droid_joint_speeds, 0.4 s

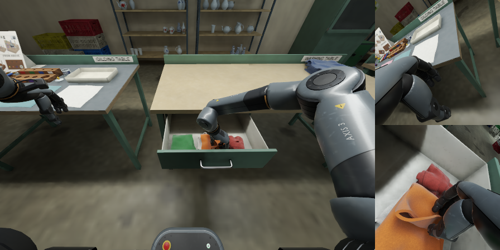R joints 97 41 -118 82 -86 76 -29, 541 -159 676, 4 14 -99, -7 -99 -14, 25, tips 17 26 124, 25 67 125, 6 69 124, -14 68 121. L joints 127 125 -118 108 -101 68 -146, 480 470 940, 0 1 -100, -90 -44 -1, 54, tips 17 -11 124, 27 -82 125, 6 -82 125, -16 -82 121. Torso joints 480. Base. Head 0 45. Camera 131 0 1237, 71 0 -71, 0 -100 0

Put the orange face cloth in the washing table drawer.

[0.00, 0.00, -0.01, 0.00, -0.01, 0.02, 0.01, 0.89, 0.000, 0.015, -0.002, -0.002, -0.021, -0.002, 0.000, -0.017, 0.000, 0.002, -0.018, 0.000, 0.00, 0.00, 0.00, 0.00, 0.00, 0.00, 0.00, 0.43, 0.000, 0.000, 0.000, 0.000, 0.000, 0.000, 0.000, 0.000, 0.000, 0.000, 0.000, 0.000, 0.000, 0.000, 0.000, 0.000, 0.00, 0.00]
